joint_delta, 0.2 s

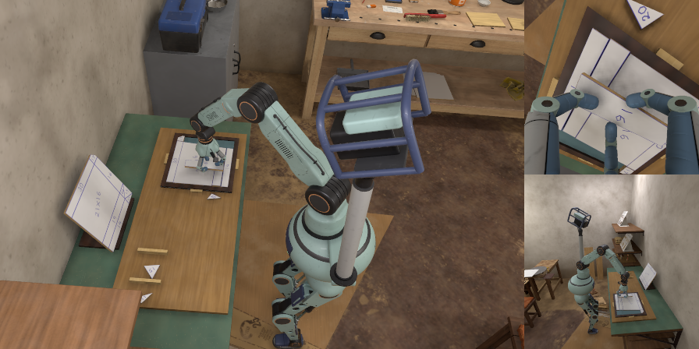R joints 34 42 92 1 45 -35, 423 -312 76, -8 1 -100, 100 0 -8, 44, tips 0 -28 133, 27 15 133, -27 15 133. Torso joints 305. Base. Camera 239 896 1443, -2 -65 -76, -100 -4 6

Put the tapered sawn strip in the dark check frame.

R555549409499541460485t500500500i489498495m511498495 B500500500
